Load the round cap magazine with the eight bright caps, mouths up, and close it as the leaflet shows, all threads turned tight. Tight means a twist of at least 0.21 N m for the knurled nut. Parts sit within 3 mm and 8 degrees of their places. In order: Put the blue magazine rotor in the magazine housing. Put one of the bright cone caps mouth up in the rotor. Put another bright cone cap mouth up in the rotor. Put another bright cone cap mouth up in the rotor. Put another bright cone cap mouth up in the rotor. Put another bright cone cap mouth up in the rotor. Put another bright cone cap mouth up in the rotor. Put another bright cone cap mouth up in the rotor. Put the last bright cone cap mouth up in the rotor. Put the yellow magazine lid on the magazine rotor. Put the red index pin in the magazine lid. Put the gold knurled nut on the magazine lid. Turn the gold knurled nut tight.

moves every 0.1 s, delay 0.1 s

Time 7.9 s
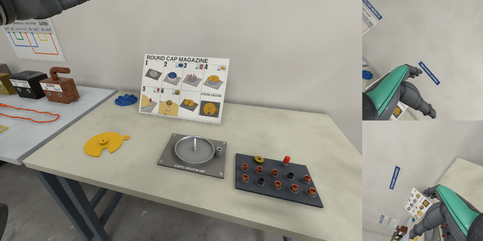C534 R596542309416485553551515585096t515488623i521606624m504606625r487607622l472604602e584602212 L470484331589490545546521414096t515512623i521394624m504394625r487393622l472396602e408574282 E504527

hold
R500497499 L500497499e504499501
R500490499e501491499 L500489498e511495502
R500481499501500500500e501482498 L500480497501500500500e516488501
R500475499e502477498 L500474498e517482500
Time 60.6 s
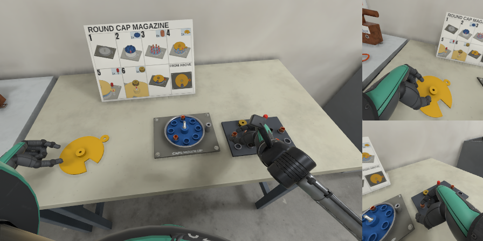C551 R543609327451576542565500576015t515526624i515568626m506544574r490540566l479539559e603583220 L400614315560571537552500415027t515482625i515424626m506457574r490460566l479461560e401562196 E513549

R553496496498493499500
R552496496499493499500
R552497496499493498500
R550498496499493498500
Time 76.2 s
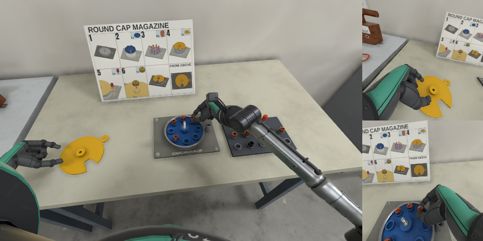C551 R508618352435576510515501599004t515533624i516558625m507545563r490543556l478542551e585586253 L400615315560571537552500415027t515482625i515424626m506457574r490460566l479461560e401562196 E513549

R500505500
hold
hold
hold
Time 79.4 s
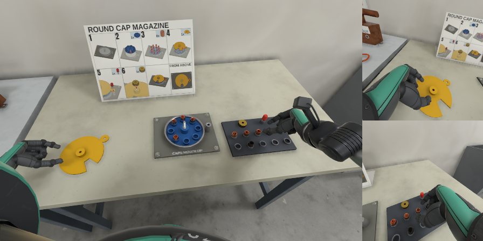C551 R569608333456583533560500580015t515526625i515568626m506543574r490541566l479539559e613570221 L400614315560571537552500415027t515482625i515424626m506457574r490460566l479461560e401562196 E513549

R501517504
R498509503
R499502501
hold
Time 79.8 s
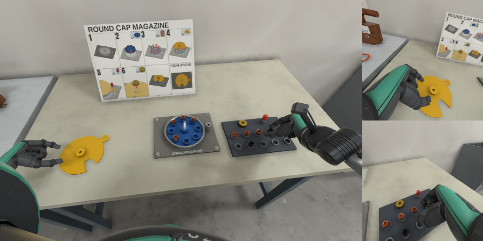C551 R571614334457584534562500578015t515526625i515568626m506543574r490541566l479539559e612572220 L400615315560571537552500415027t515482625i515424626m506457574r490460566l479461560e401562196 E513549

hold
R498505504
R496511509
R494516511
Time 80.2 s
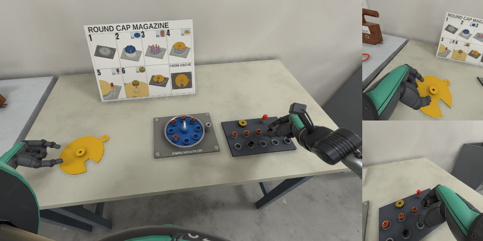C551 R570615335457584534562500578015t515526625i515568626m506543574r490541566l479539559e612573221 L400614315560571537552500415027t515482625i515424626m506457574r490460566l479461560e401562196 E513549

R493517509
R493514507
R494511505
hold
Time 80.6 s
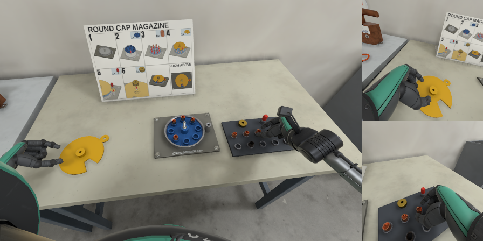C551 R568622339457584534562500578015t515526625i515568626m506543574r490541566l479539559e607578224 L400615315560571537552500415027t515482625i515424626m506457574r490460566l479461560e401562196 E513549

hold
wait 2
R500500500t500503500i500496500
Rt500506500i500493500
hold
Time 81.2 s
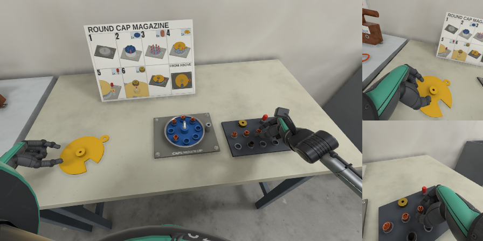C551 R567623339457584534562500578012t515527625i515566626m506543574r490541566l479539559e606579225 L400615315560571537552500415027t515482625i515424626m506457574r490460566l479461560e401562196 E513549

Rt500505500i501493500
Rt500505500i501493500
Rt500501500i501496500
Rt500505498i501494497m500500499r500500499
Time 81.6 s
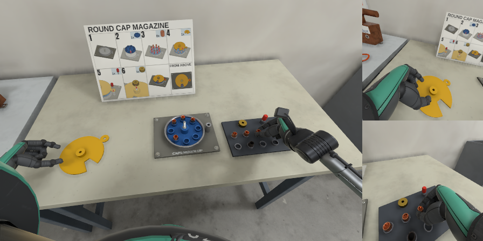C551 R567623339457584534562500578005t515532625i516560627m506543574r490541566l479539559e606579225 L400615315560571537552500415027t515482625i515424626m506457574r490460566l479461560e401562196 E513549

Rt501509497i502490496m500500497r500500497l500500498
R500499500t501513496i501489496
R498490500m500500497r500500497l501500497
R494481500m500500497r500500497
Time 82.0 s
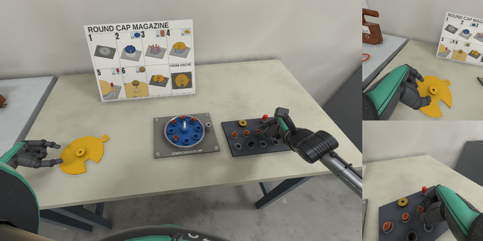C551 R567622339457584534562500578004t515532624i516559626m506543572r490541564l479539558e606579225 L400615315560571537552500415027t515482625i515424626m506457574r490460566l479461560e401562196 E513549

R482479501i502488496m500500497l501501498
R469482503m500500497r500500497l500500498e491508515
R457487504e483514520
R449491504t501508498i501492498m500500497r500501497l500500498e475519522
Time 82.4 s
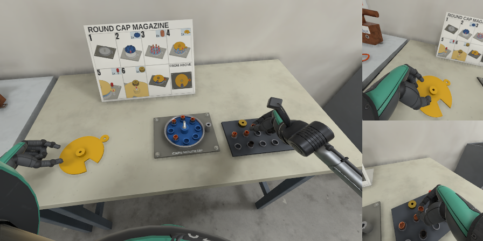C551 R558614340457584534562500578004t515533624i516558626m506544568r490541560l479540555e605580228 L400614315560571537552500415027t515482625i515424626m506457574r490460566l479461560e401562196 E513549

R446494504t501505499i501495499m500500497l500501498e470520524
R445495504e467518525
R446496503m500501500r500501500l500501500e465516524
R447495503500500500500m500500501e465513524
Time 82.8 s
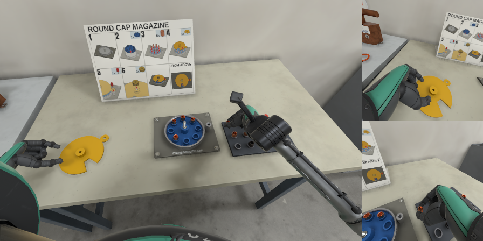C551 R535611342457584534562500578005t515532625i516559626m506544565r490541558l478540553e593588238 L400614315560571537552500415027t515482625i515424626m506457574r490460566l479461560e401562196 E513549

R452498503e467510521
R459501503e471507516
R472509502
R484513501
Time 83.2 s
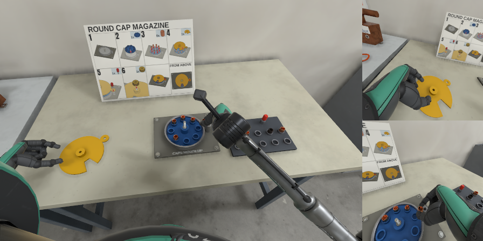C551 R515611343457584534562500578005t515532625i516559626m506544566r490542559l478541553e579593246 L400614315560571537552500415027t515482625i515424626m506457574r490460566l479461560e401562196 E513549

R493509500
hold
hold
hold
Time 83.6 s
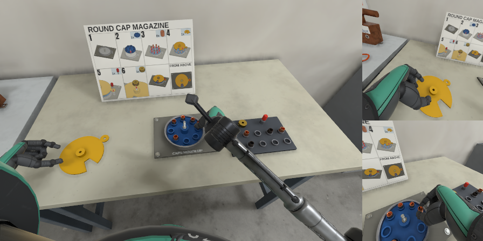C551 R513615343457584534562500578005t515532625i516559626m506544566r490542559l478541553e576594247 L400614315560571537552500415027t515482625i515424626m506457574r490460566l479461560e401562196 E513549

R500503500
R500506500
R500507500
R500506500
R500506500
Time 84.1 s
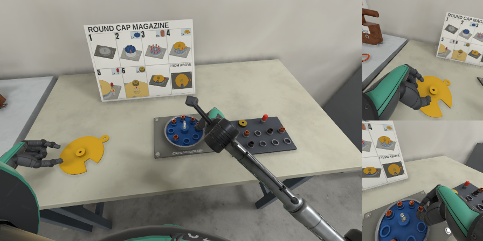C551 R513617343457584534562500578005t515532625i516559626m506544566r490542559l478541553e576594246 L400614315560571537552500415027t515482625i515424626m506457574r490460566l479461560e401562196 E513549

R500506500
R500505500
R500504500
hold
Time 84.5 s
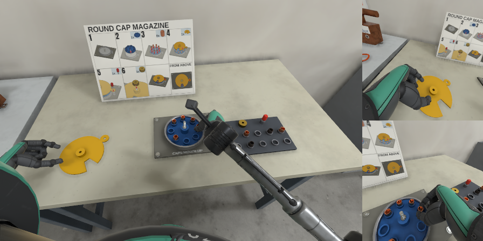C551 R513619343457584534562500578005t515532625i516559626m506544566r490542559l478541553e576595246 L400614315560571537552500415027t515482625i515424626m506457574r490460566l479461560e401562196 E513549

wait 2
R500501500t501503499i500497499
Rt500499500i500499500
Ri500501500
Rt500498500i500502500
